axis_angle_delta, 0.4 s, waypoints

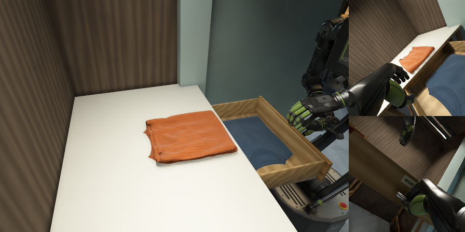R 281 7 17, 79 1 -61, 61 0 79, 0, tips 16 42 124, 20 50 124, 5 48 122, -12 51 121, -27 59 109. L 460 163 269, 29 -11 -95, -89 32 -31, 42, tips 15 -18 124, 21 -75 125, 4 -76 125, -13 -76 122, -28 -78 110. Base. Camera 1063 719 800, -19 -78 -59, -97 24 -1

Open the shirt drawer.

right position: -1.0 0.0 0.2; rotation: 0.55 0.29 -0.78 0.3; thumb: 0.7 3.1 -1.6; index: 0.0 -2.0 -1.1; middle: 0.0 -0.4 -0.2; ring: 0.1 -0.4 -0.2; little: 0.0 -0.3 -0.1
left position: 0.0 0.0 0.0; rotation: 0.96 -0.29 0.00 0.1; gripper: 4.3; thumb: 0.0 0.0 0.0; index: 0.0 0.0 0.0; middle: 0.0 0.0 0.0; ring: -0.1 -0.1 0.0; little: 0.0 0.0 0.0
base: 0.0 0.0 0.0
